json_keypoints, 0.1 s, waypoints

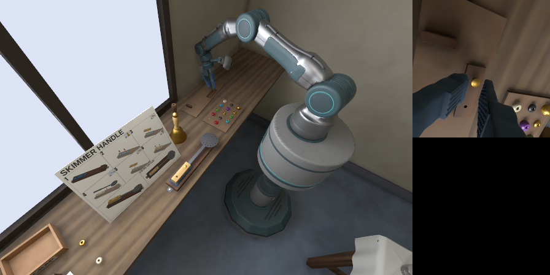R 633 -131 54, -36 -6 -93, -92 -15 37, 18. Base. Camera 53 698 863, 35 -48 -81, -76 -64 5
{"arm": {"points": [676.1, -123.9, 165.5, 650.5, -128.2, 46.8, 615.2, -134.0, 60.8]}, "base": [0.0, 0.0, 0.000]}

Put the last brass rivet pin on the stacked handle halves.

{"arm": {"points": [675.1, -122.4, 165.3, 650.1, -126.6, 46.5, 614.8, -132.5, 60.3]}, "base": [0.0, 0.1, 0.000]}
